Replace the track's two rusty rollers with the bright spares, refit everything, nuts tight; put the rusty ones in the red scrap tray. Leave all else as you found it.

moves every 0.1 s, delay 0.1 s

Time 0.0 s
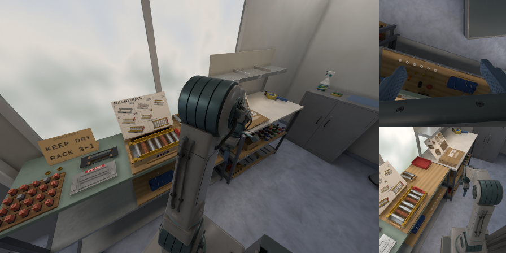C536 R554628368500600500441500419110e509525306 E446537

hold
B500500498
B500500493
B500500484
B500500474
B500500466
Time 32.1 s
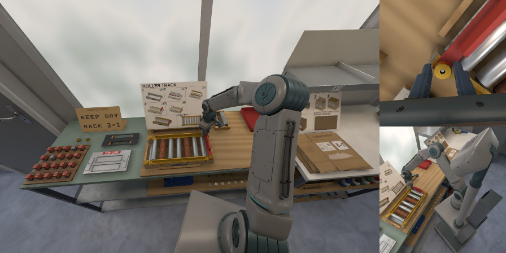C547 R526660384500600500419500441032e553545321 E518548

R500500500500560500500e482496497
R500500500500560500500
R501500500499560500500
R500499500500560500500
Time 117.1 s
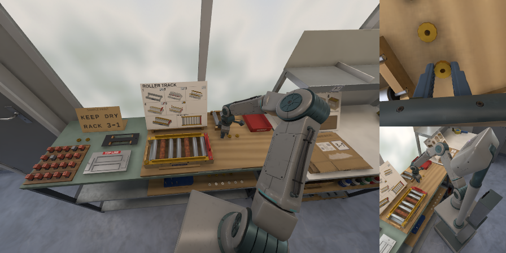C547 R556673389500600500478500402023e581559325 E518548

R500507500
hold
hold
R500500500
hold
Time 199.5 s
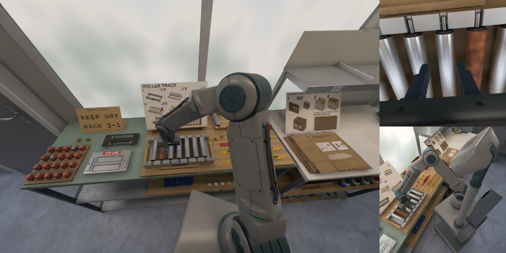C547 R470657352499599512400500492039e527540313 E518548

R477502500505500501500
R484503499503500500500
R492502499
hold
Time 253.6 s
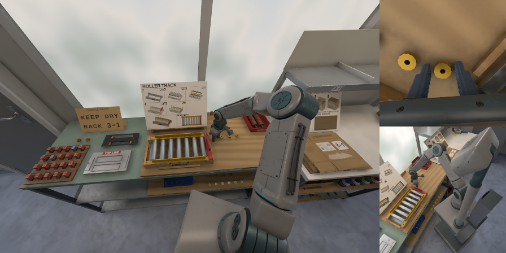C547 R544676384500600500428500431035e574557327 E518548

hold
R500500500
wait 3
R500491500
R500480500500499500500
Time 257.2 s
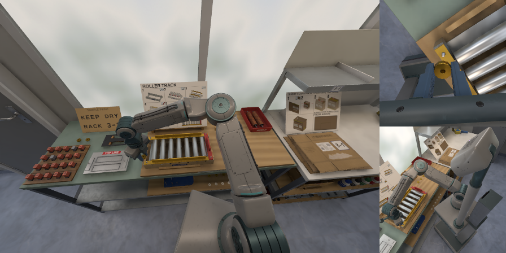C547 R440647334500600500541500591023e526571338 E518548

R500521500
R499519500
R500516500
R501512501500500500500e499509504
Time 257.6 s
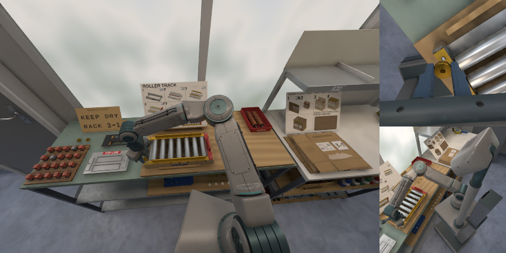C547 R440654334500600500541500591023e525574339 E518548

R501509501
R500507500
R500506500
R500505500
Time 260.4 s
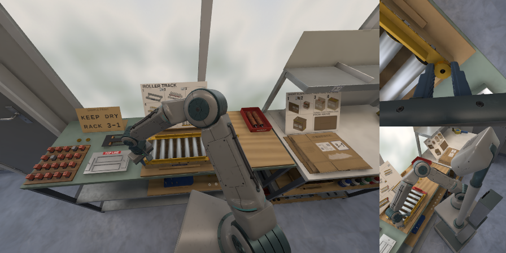C547 R439662335500600500425500434023e509552318 E518548

R501501501500560500500
R501501501500560499500
R501501501500560499500
R501501501500560499500
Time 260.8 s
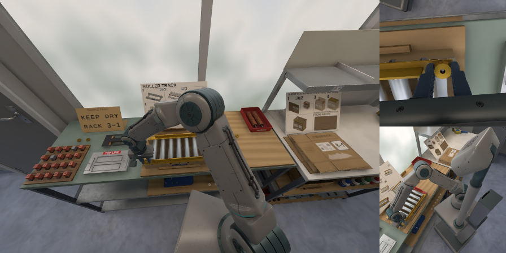C547 R439661335500600500401500512023e504548311 E518548

R501501501501560499500
R501501501501559499500e488496485
R501501501501551499500
R501501501500539500500
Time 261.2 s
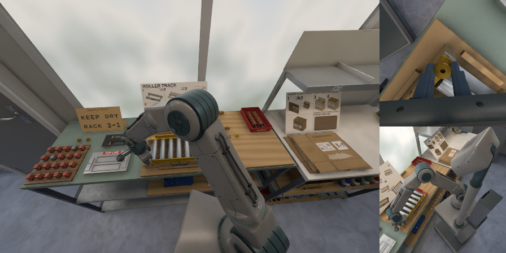C547 R440661335500600500433500574023e500546306 E518548

R501501501500522500500
R501501501500509500500
hold
hold
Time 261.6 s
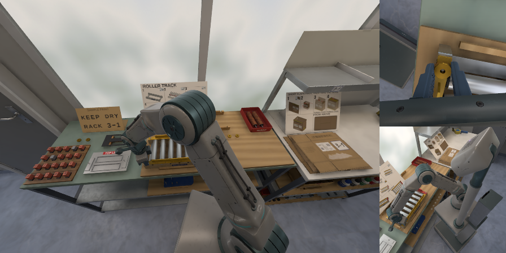C547 R440662334499600500465500594023e499546303 E518548

R500500500500500500500
hold
hold
hold
R501500501500498500510
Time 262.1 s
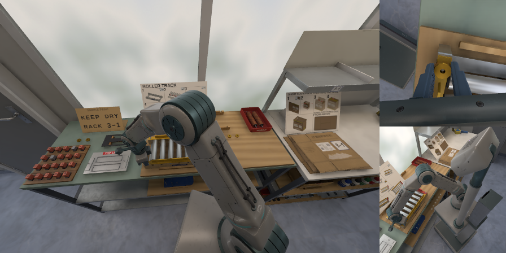C547 R439662334500600500466500594023e498546303 E518548

R501501501500494499508
R501501501500484499500
R500500499500472500500
R500499499500458501500
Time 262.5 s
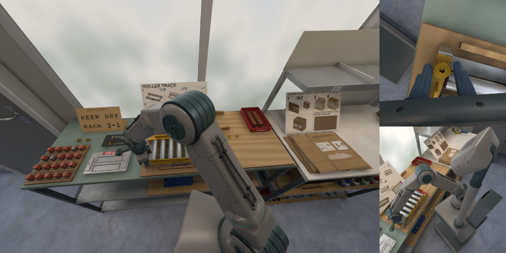C547 R440662335501600500452500588031e499546304 E518548

R500500500500447500500
R500500500500441500500
R500500500500440500500
R501500500499440500500e514508520
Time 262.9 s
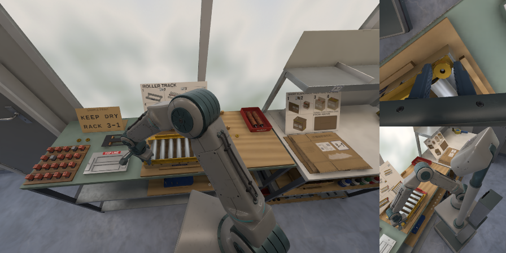C547 R440662334500600500406500534031e502547308 E518548

R501500500499440500500
R500500500499440500500
R500499499500440500500
R500500499500440500500e513512518
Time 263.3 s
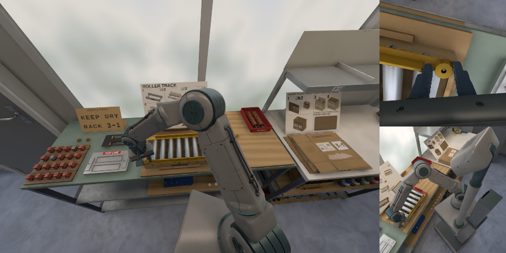C547 R440662334500600500412500453031e508550316 E518548

R500500500500440501500
R500500500499440500500
R500500499500440500500
R500500499500440500500
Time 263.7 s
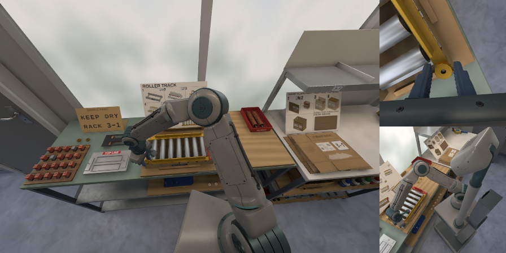C547 R440661334500600500486500401031e513556324 E518548

R500500500500440500500e512516518
R500500500500440500500
R500500500499440500500
R500500500499439500500
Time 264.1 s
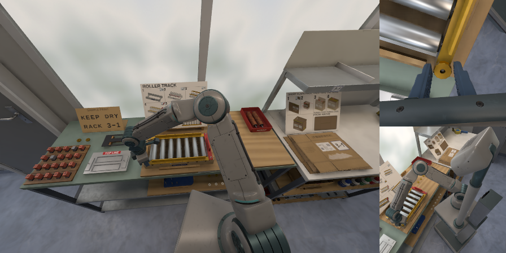C547 R440662334500600500555500417031e517561329 E518548

R500500500500440500500
R500500500500440501500e509517513
R500500499500440501500
R501500500500440500500
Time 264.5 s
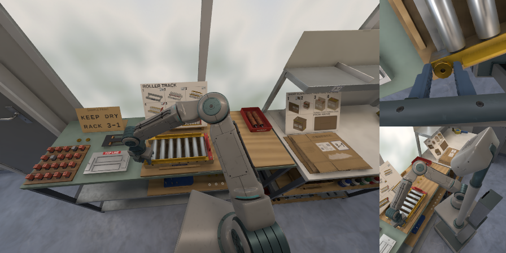C547 R440661335500600500599500485031e520567334 E518548

R501500500500440500500e506517510
R500500500500439500500
R500500500499441500500
R500499500500450500500e504515508
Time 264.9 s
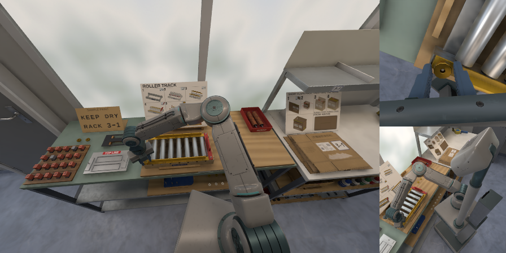C547 R440661334500600500570500571031e523575339 E518548

R500500499500463501488
R500500499500480501500
R500500499500496500500
R500500499500513499500
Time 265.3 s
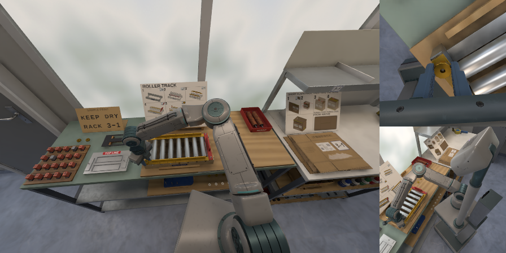C547 R440661334500600500542500591023e524579341 E518548

R500500499500528500500
R500500500500543500500
R500500500500553500500e496487493
R501500500500559500500
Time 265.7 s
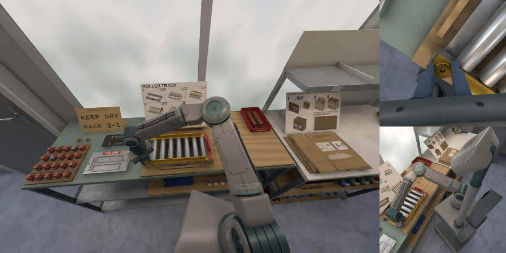C547 R440661335500600500583500556023e523574339 E518548

R501500500500560499500
R501500500500560499500e493484490
R501500500500560499500
R501500500500561499500
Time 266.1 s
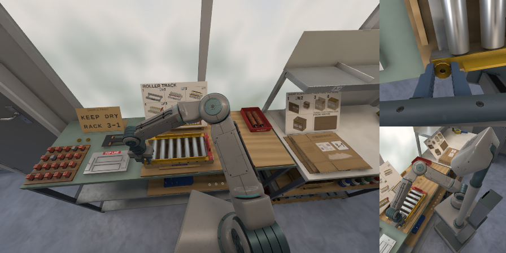C547 R440661334500600500597500477023e520568335 E518548

R501500500500561499500e492484487
R501500500500560499500
R501500500500560499500
R501500500500560499500e490485486
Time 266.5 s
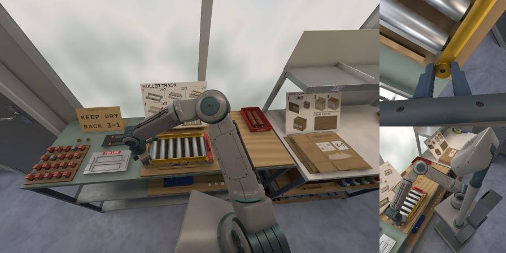C547 R440661334500600500548500412023e517561329 E518548

R501500500500561499500
R501500500500561499500
R501500500500560499500
R501500500500560499500e489488485
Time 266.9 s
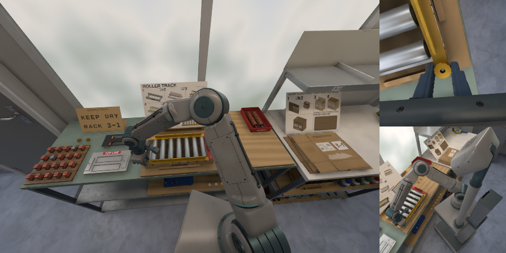C547 R440661335500600500466500406023e513555323 E518548

R501500500500560499500
R501500500500560499500
R501500500500560499500
R501500500501561499500
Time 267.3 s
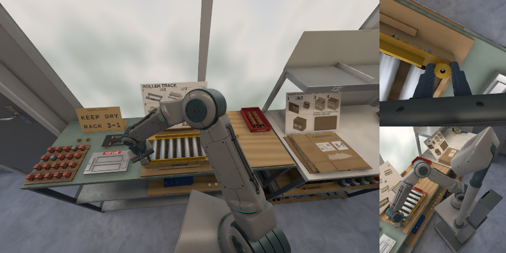C547 R440662334500600500408500461023e508551316 E518548

R501500500501561499500e488492483
R501500500500560499500
R501500500500560500500
R501500501500560500500
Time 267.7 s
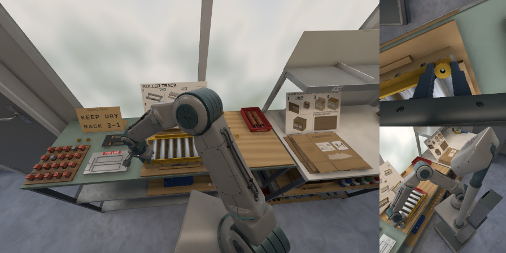C547 R440662334500600500410500543023e503547309 E518548

R501500501501558499500
R501500501501550499500
R501500501500538499500
R501500501500521500500
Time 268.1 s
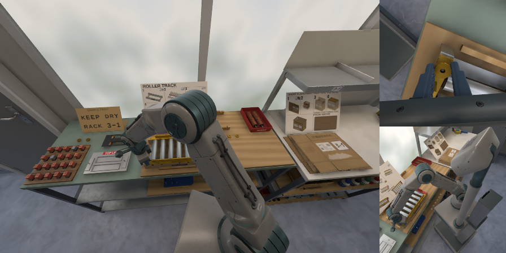C547 R440662334500600500454500589023e499546304 E518548

R501500501500508500500
hold
hold
R501500501500498500510
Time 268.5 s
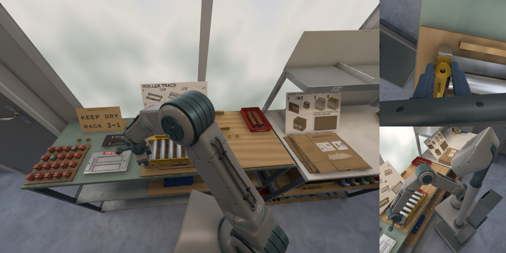C547 R440662334500600500465500594023e498546303 E518548

R501500501500495500508
R500500500500484500500
R500500499500472500500e507502510
R500500499500457500500
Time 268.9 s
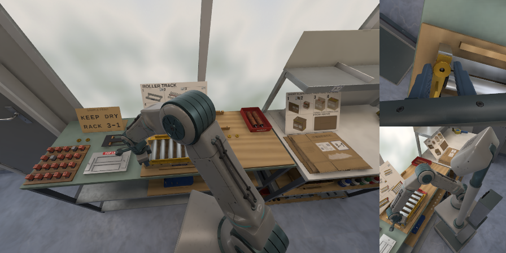C547 R440662334500600500447500585031e500546305 E518548

R500500500500447500500
R500500500500441500500
R500499500500440500500
R500499500499440500500e515508519
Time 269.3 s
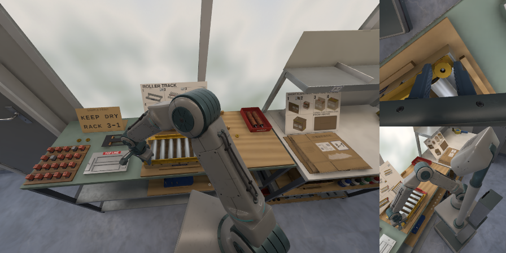C547 R440662335500600500406500534031e503547309 E518548

R500500499499440500500
R500501500500440500500
R500500500500440501500
R500500499500440500500e513512519
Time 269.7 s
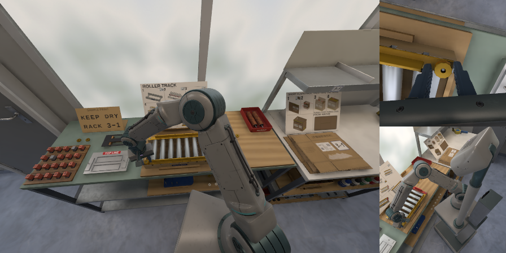C547 R440662335500600500417500444031e509551318 E518548

R501500500499440500500
R500500500499440500500
R500500500500440500500
R500500499500439500500
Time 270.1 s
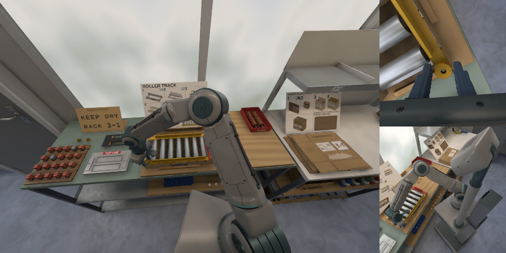C547 R440661334500600500475500403031e513556323 E518548

R500500499500439500500
R500500500500440500500e511517517
R500500500500440501500
R501500500499440500500
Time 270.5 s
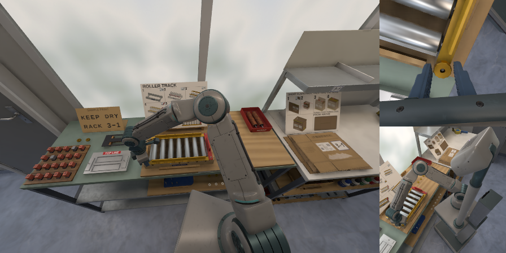C547 R440662334500600500556500417031e517561329 E518548

R500500500500440500500
R499500499500440500500e508517512
R500500499500440501500
R501500500499440500500
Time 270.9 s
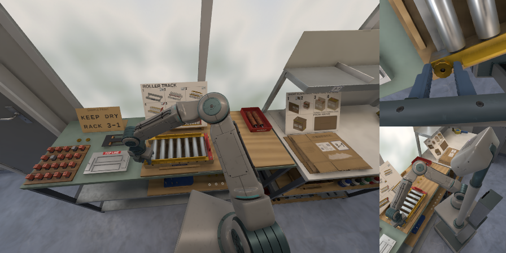C547 R440661334500600500600500496031e521570336 E518548

R501500500500440500500e506518511
R499500500500440500500
R500500500500441501500
R500500500500450500500
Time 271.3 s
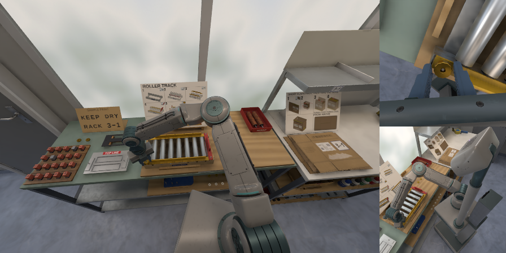C547 R440661335500600500570500571031e523576340 E518548

R501500499500462500488e503511505
R500500499500480500500
R500500500499496500500
R500500500500514500500
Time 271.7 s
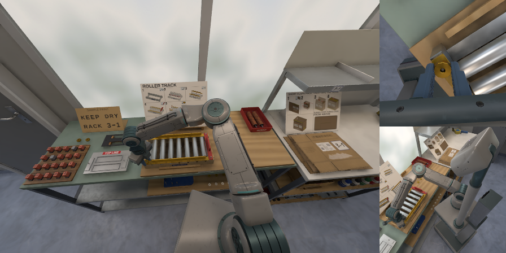C547 R440661334500600500542500591023e524579341 E518548

R500500500500528500500
R500500500500543500500e497489495
R500500500500553500500
R500500500500559500500
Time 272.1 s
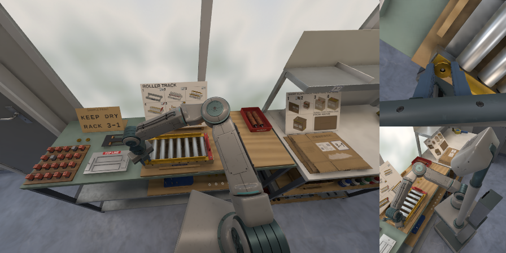C547 R440661335500600500577500564023e523576340 E518548

R500500500500560500500e495484491
R500500500500560499500
R500500500500560499500
R501500500501560499500e493484488
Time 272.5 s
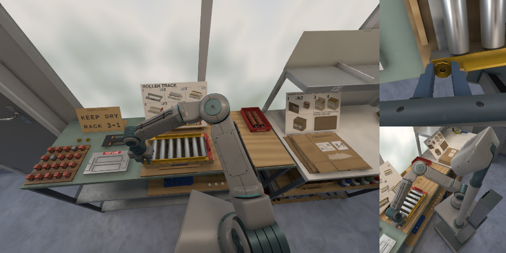C547 R439662334500600500597500476023e520568335 E518548

R501500500501561499500
R501500500500561499500
R501500500500560499500
R501500500500560499500e491485486
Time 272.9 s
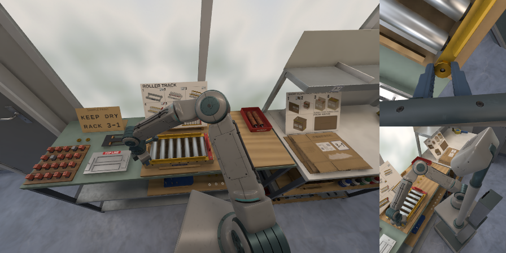C547 R439661334500600500556500417023e518563331 E518548

R501500500500560499500
R501500500500561499500
R501500500500560499500
R501500500500560499500e489488485
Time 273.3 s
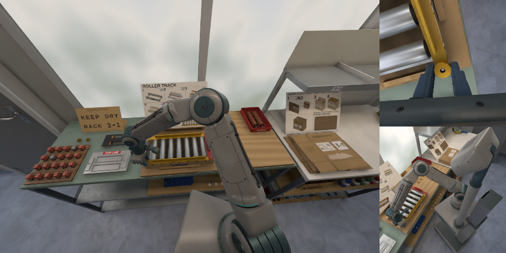C547 R439661335500600500466500406023e513555323 E518548

R501500500500560499500
R501500500500561499500
R501500500501561499500
R501500500501560499500
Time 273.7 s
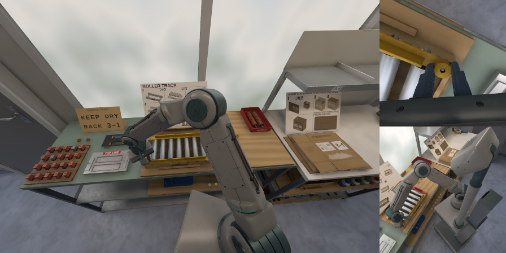C547 R439662335500600500407500462023e508551316 E518548

R501500500500560499500e489492484
R501500500500560500500
R501500500500560500500
R501500500501560499500
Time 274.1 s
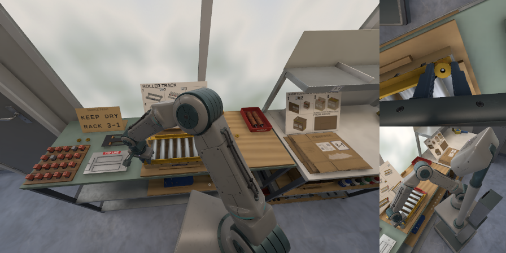C547 R440662334500600500406500533023e505548311 E518548

R501500500501558499500
R501499500500550499500e491496488
R500499500500538500500
R500499501500521500500
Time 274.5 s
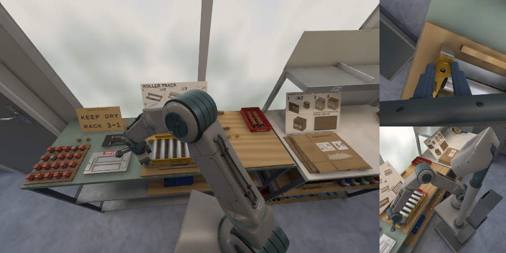C547 R440662334500600500458500591023e499546304 E518548

R500499501500508500500
hold
hold
R500499501500498500510
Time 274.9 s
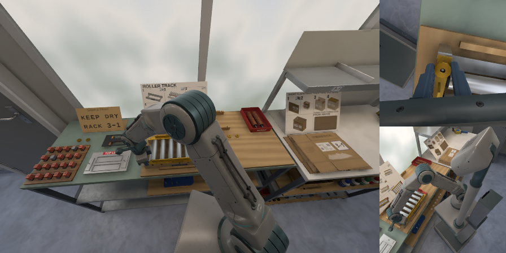C547 R440662334500600500465500594023e499546304 E518548

R500499501500495500508
R500499500500485500500
R500500499500473500500
R500500499500457500500
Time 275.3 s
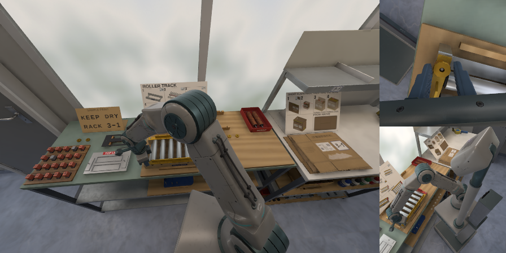C547 R440662334500600500453500588031e499546304 E518548

R501500500500446500500
R501500500500441500500
R501500500500440500500e514508520
R500500500499440500500
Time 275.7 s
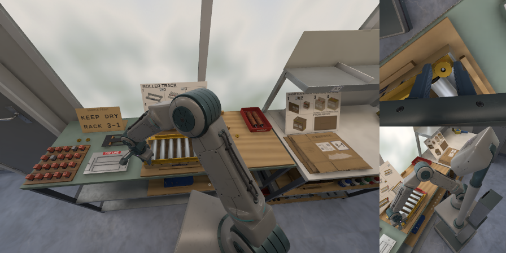C547 R440662334500600500406500534031e503547309 E518548

R500500500499440500500
R500500500499440500500
R500500499500440500500
R500500500500440500500
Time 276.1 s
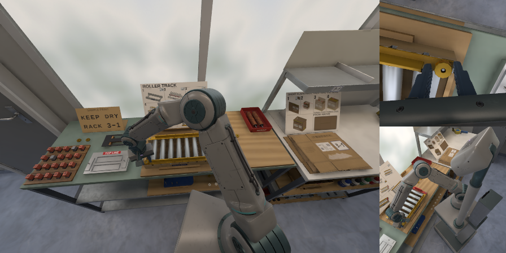C547 R440661334500600500417500444031e509552318 E518548

R500500500500440500500e513513518
R500500500499440500500
R500500500499440500500
R500500500500440501500
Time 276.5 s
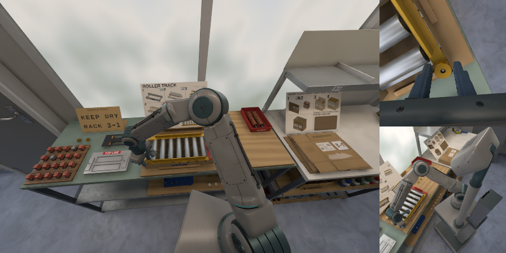C547 R440661334501600500486500401031e514557325 E518548

R500500499500440501500
R501500499500440500500e511517516
R500500500500440500500
R500500500500440500500
